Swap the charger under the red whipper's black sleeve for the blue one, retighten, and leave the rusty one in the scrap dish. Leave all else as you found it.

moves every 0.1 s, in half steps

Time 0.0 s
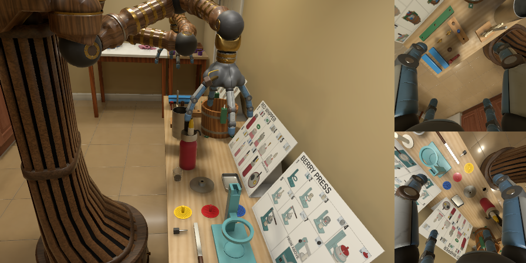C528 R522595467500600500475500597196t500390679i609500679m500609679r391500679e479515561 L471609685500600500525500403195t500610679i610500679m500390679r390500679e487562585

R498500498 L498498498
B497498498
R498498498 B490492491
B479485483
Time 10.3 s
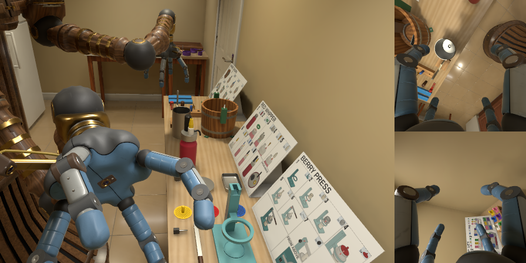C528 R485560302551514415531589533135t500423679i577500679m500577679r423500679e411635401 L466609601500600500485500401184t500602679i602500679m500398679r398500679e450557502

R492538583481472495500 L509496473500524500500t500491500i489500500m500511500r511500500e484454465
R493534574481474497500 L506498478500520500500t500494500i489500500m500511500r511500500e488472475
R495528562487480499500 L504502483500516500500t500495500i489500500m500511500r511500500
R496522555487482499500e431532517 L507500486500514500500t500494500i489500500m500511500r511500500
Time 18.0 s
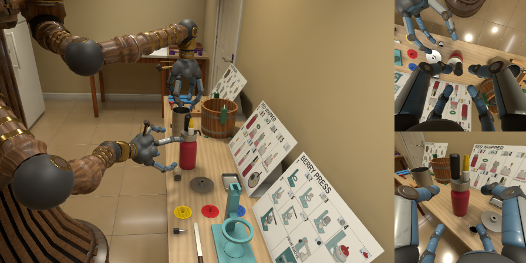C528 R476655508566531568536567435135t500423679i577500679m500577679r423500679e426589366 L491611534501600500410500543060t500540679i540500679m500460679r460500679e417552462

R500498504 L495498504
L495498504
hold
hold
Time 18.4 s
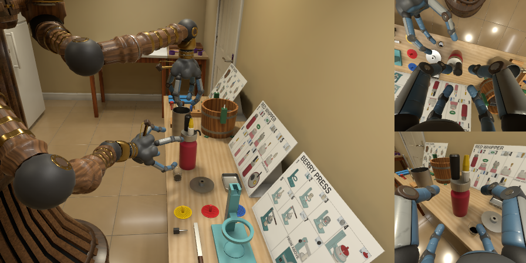C528 R476654508566531568536567435135t500423679i577500679m500577679r423500679e426589366 L491611535501600500410500543060t500540679i540500679m500460679r460500679e417552462

R517504521t500503500i497500500m500497500r503500500 L501506504500506500500t500497500i496500500m500504500r504500500
R539508543t500504500i495500500m500495500r505500500 L506512504500510500500t500495500i495500500m500506500r505500500
R550510555t500504500i495500500m500495500r505500500 L510516504498512501500t500495500i494500500r506500500
R553512557501500502500t500504500i495500500m500495500r505500500e536506559 L508516503498512501500t500495500i494500500m500506500r506500500
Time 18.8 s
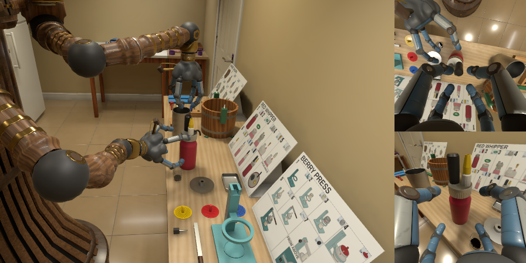C528 R485657517566531569536567435126t500427679i572500679m500573679r427500679e430591373 L493614535500600500413500550050t500535679i534500679m500466679r466500679e418553463

R546514551t500499500i499500500m500499500r501500500e530506555 L505514502500512500500t500495500
R535512540t500507499i489500499m500489499r511500499e520510546 L505512502502512499500t500494498i490500496m500510496r510500496
R524510529t500502500i499500500m500499500r501500500e513510533 L507512501500510500500t500499500i499500500m500501500r501500500
R518508523t500506499i492500499m500492499r508500499e511508528 L507514501500510500500t500500501
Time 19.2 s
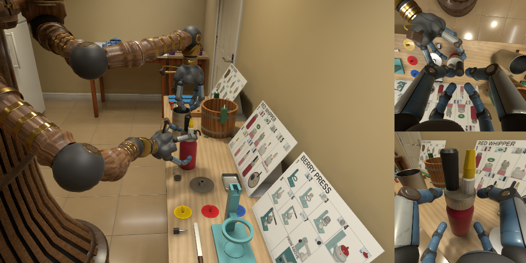C528 R493660525566531569536568436117t500431679i567500679m500567679r433500679e436593383 L495617535499600500418500557039t500530678i528500678m500472678r472500678e419555464

R517506521t500499500i504500500m500504500r496500500e508508525 L508514503499512498500t500501501
R514506520e506508521 L506514504499510498500
R507504512e503506514 L503508503500506500500
Re502502506
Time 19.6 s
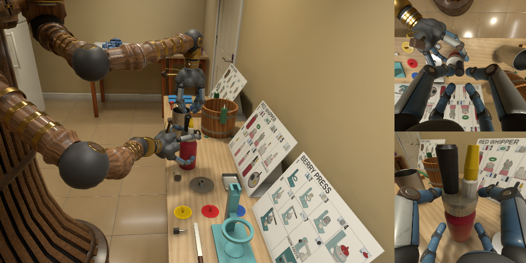C528 R496661528566531569536568435120t500430679i569500678m500569678r431500678e437594387 L497620535500600500422500562042t500531679i531500679m500469679r469500679e420557464

R498498501
hold
hold
hold
Rt500506500i494500500m500494500r506500500
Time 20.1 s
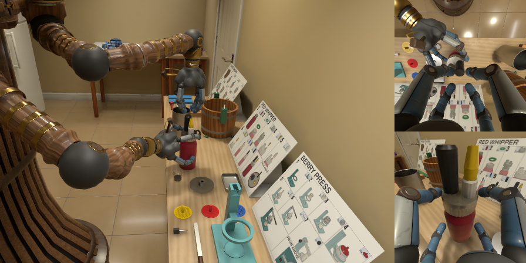C528 R496661528566531569536568435120t500431679i570500678m500570678r430500678e437594387 L497619535500600500422500562042t500531679i531500679m500469679r469500679e420556464

Rt500511500i489500500m500489500r511500500
Rt500512500i488500500m500488500r512500500
Rt500503500i496500500m500496500r504500500
Rt500511497i484500496m499482496r517500496
Rt500523493i467500490m499465490r534501490
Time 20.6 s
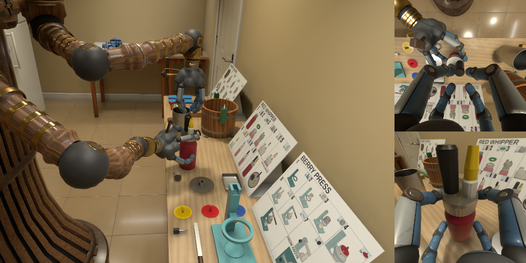C528 R496661528566531569536567435103t500439679i560501678m501562678r439499678e437594387 L496619535500600500422500562042t500531679i531500679m500469679r469500679e420556464

Rt500531490i458499485m499457485r543501485
Ri461497486m496460486r540504486
Rt500527491i463495486m492464487r535509487
Rt500523492i466493488m491468489r530511490
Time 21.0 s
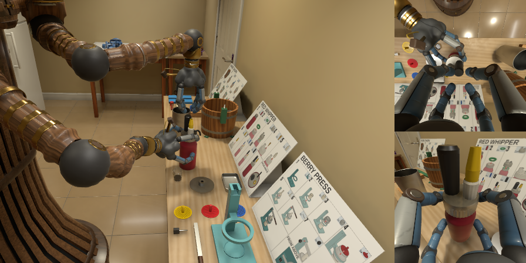C528 R496661528566532568536567435094t500443678i557504677m505556677r445493677e438593388 L496619535500600500422500562042t500531679i531500679m500469679r469500679e420557464

Rt500521494i470492491m490471491r527512492
Rt500519494i471491491m489473492r525513492
Rt500519495i472490492r524514493
Rt500518495i473489492m488474493r523515493
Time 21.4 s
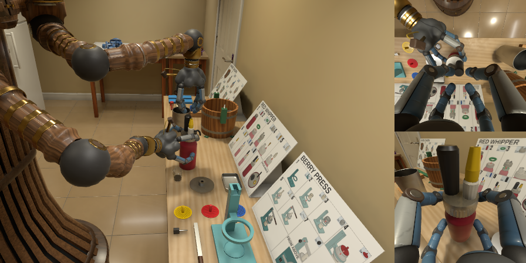C528 R496661528566532568535567435095t500442678i557503678m505556677r445494677e438592388 L496619535500600500422500562042t500531679i531500679m500469679r469500679e420557464

Rt500519495r523516493
L496508501
Ri473488492m487474493r523518493 L497526497e501512502
Ri473487492m486474493 L497534497e501514502
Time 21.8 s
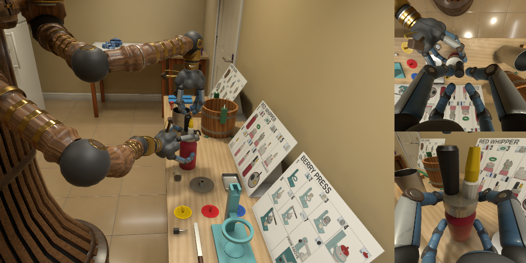C528 R496661528566532568535567435095t500442678i557503678m505557678r445494677e438592388 L496622534500600500422500562042t500531679i531500679m500469679r469500679e419558464

Ri473486491m485474492r523519493 L497530499
L498526501
Rt500518495i473485491m484474492r523521492 L498522501
L497516503
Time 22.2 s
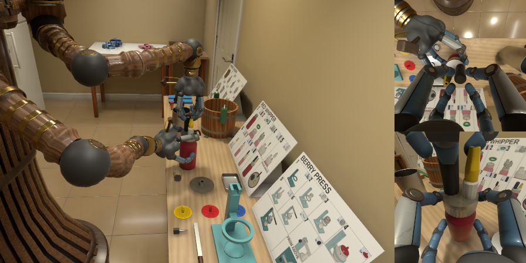C528 R496661528566532568535567435095t500442678i558502678m505557678r445494677e438592388 L496628534500600500422500562042t500531679i531500679m500469679r469500679e419561464

hold
Rt501519495i473483491m483474492r524522492
L498498501
Ri473482490m482473491
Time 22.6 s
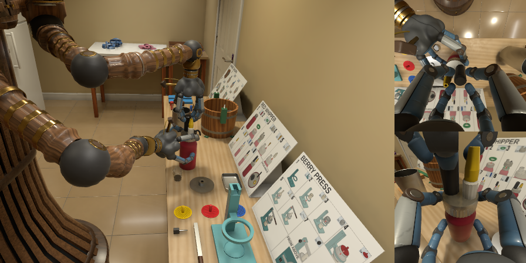C528 R496661528566532568535567435096t500442678i558502678m505557678r445495677e438593388 L496629534500600500422500562042t500531679i531500679m500469679r469500679e419562464

hold
Ri473481490m481474491
L498498501
Rt501519494m480474491
hold
Rt501519494m479473491r525523491
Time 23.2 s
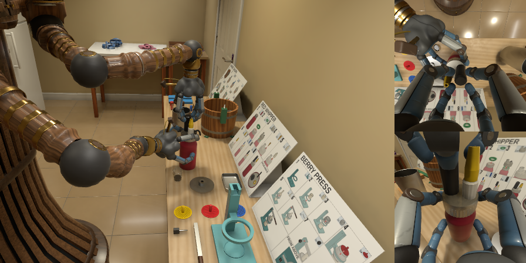C528 R496661528566532568535567435096t500442678i558502678m505557678r445494677e438593387 L496629534500600500422500562042t500531679i531500679m500469679r469500679e419562464

hold
Rt501520494i472481490m478473490 Lt500497500i497500500m500503500r503500500
L499500503500498500500t500492500i491500500m500509500r509500500
L499500503500496500500t500498500i497500499m500504499r504500499
L497498503500496500500t500492496i487500494m500513494r513500494
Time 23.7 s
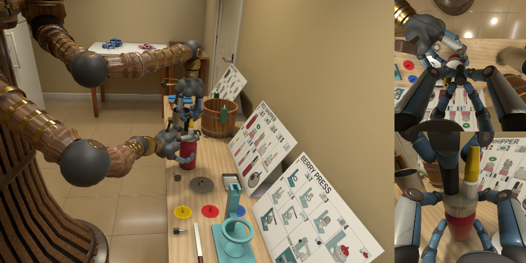C528 R496661528566532568535567435096t500442678i558502678m505557678r445494677e438592387 L496629534500600500421500561031t500526679i525500679m500475679r475500679e419562464

L498498501500496500500t500486492i479500488m500521488r521500488
L498498501499496498500t500488495i483500492m500516492r516500492
L499498503499494498500t500488494i482500491m500515492r517500491
L499498503500482500500t500487494i481500490m500517491r518500490
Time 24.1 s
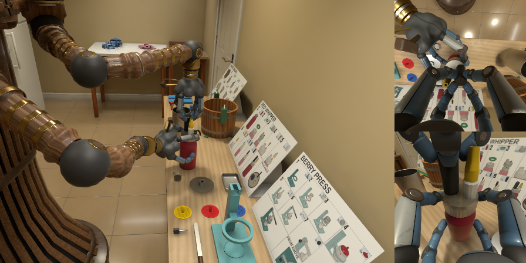C528 R496661528566532568535567435096t500442678i558502678m505557678r445494677e438593387 L496629534500600500418500558025t500524678i523500678m500479677r478500677e418562464

L499498503500470500500t500487493i480500489r519500490e509494507
L499498503500466500500t500485492i477499487m498520488r521501488
L499498503500466500500t500483490i474497484m497523486r523503486
Rt501519495i471481489m478472490 L498498501500464500500t500481489i471496482m495525485r524504485
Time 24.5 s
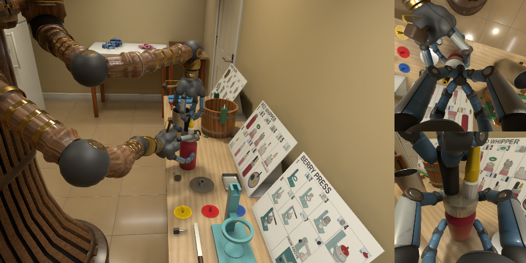C528 R496661528565532569535567435096t500442678i558502678m505557678r445495677e438592387 L496630534500600500407499537025t500524678i523503678m504479676r480497676e419561464

Rt501519495 L498498501499464498500r524506485e506494504
Rt501519495 L499498503499464498500i471494482m493524485
R497502503499502498500t501520495 L497498503500466500500r523507485
Rt501519495 L499498503500480500500
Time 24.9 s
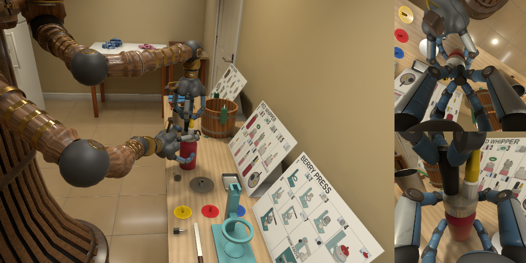C528 R496661528565532569535567435095t500442678i558502678m505557678r445494677e438592387 L496630534500600500401500511025t500524678i523502678m503479676r480497676e419560464

Rt501519495 Li472494482r524507485
Rt501519495 L498498501500498500500
Rt501520494 Li474499484m499524485r526502484
Rt501519494
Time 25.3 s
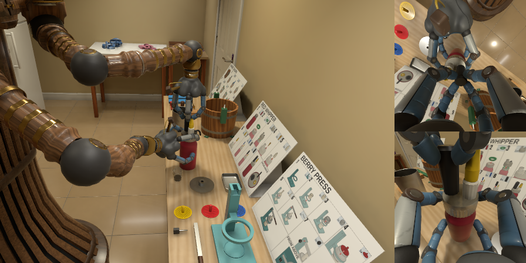C528 R496661528566532568535567435096t500442678i558502678m505557678r445494677e438592388 L496630534500600500400500508024t500523678i521498677m497480676r477502677e419560464

Rt501519495 Lt500486493i481500489m501518490r521501489
Rt501519495 L497496503499502498500t500495498i493500497m500507497r507500497
Rt502520495 L497496503499506498500t500501500i500499500m500499500r499500500
Rt502520495 L499498503500508500500i501500500
